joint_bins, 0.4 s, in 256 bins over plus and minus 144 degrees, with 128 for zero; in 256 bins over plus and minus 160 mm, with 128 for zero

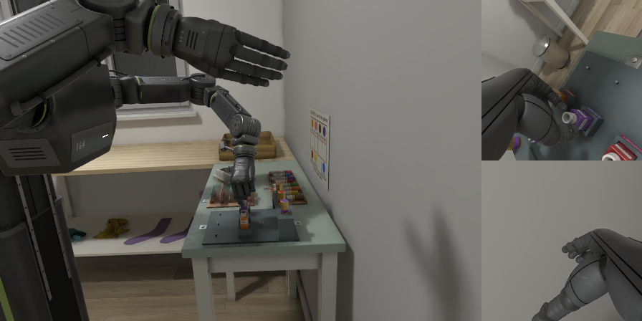R joints 61 71 -33 134 -132 72 -32, 522 -240 435, 72 66 -20, 60 -74 -29, 81, tips 13 -10 103, 18 89 104, 3 90 105, -11 90 102, -24 88 86. L joints 90 36 -111 98 110 -45 -58, 473 68 75, 13 10 -99, 26 96 13, 13, tips 13 -21 105, 12 -56 105, 5 -37 62, -8 -34 55, -18 -33 50. Torso joints 708. Base. Camera 508 -695 398, -4 96 -27, 100 3 -6

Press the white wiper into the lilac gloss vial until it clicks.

128 128 128 128 128 128 128 255 128 128 128 128 128 128 128 128 128 128 128 128 128 128 128 126 128 131 126 133 127 128 41 128 128 128 128 128 128 128 128 128 128 128 128 128 128 128 128 128 128 128
